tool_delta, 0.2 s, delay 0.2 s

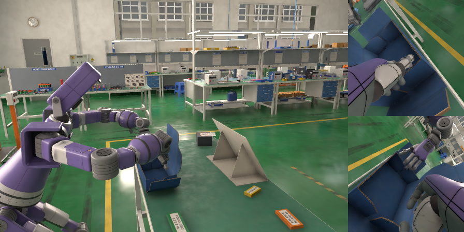R -57 557 1173, 25 96 12, -30 -4 95, 14, tips 17 26 106, 17 67 107, 6 45 76, -10 40 66. L -172 630 1458, 7 98 18, -31 -15 94, 0, tips 64 -96 80, 23 -81 105, 5 -84 111, -14 -78 105. Base. Camera 691, 0 24 97, 100 2 0

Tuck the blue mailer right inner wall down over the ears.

R517454462505512501499t500499500i500499500m500499498r500500500 L503501508497501501500t500500499i501498502m500500500r500499501 B500500500
